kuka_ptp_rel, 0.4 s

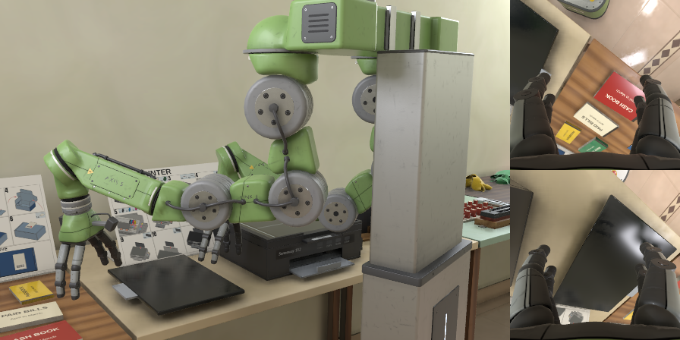R joints -21 -15 51 82 126 151 37, 434 -24 100, 2 16 -99, -27 95 14, 126, tips 19 -74 147, 18 74 147, -18 74 147, -18 -74 147. L joints 26 -13 84 38 68 -148 -36, 468 353 141, -1 -15 -99, -29 95 -14, 126, tips 19 74 147, 18 -74 146, -18 -74 147, -18 74 147. Torso joints 706. Base. Camera -509 1009 567, 62 -77 -17, -78 -63 0

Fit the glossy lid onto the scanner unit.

R: PTP_REL {A1 1.48, A2 1.13, A3 -0.74, A4 -0.71, A5 -0.24, A6 -0.02, A7 15.15}
L: PTP_REL {A1 -3.43, A2 1.98, A3 -0.22, A4 -2.30, A5 -1.55, A6 1.66, A7 -14.74}
L: GRIP(125.9)
SET_torso({t1 -1.0})
